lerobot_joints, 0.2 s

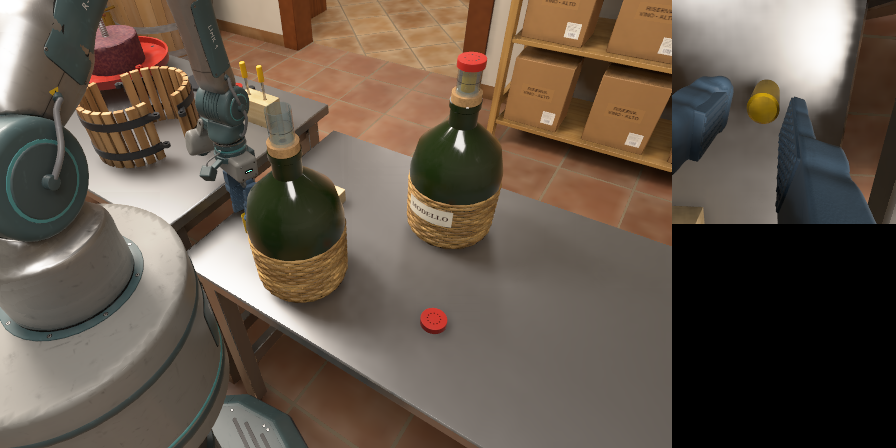R joints -42 54 120 12 10 20, 335 283 66, -7 -2 -100, -17 99 -1, 36. Torso joints 209. Camera 140 -505 745, 35 63 -69, 85 -53 -6
{"j1.pos": -41.6, "j2.pos": 53.7, "j3.pos": 120.1, "j4.pos": 11.8, "j5.pos": 10.1, "j6.pos": 20.2, "grip.pos": 40, "t1.pos": 209.2}

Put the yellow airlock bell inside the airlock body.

{"j1.pos": -41.5, "j2.pos": 56.0, "j3.pos": 119.5, "j4.pos": 14.4, "j5.pos": 8.3, "j6.pos": 17.4, "grip.pos": 40, "t1.pos": 209.2}
